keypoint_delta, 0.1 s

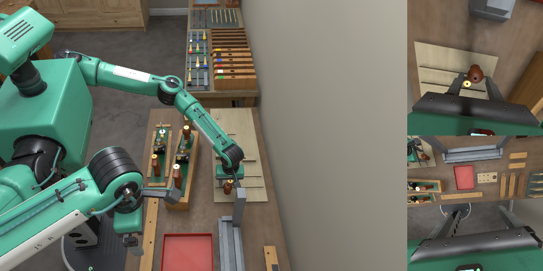R -151 593 250, 0 100 0, 12 0 -99, 110. L 97 1037 616, -1 100 0, -100 -1 -2, 52. Base. Camera 1116, -1 76 65, 100 1 0

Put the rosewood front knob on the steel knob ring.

R500500500 L499516500 B500500500
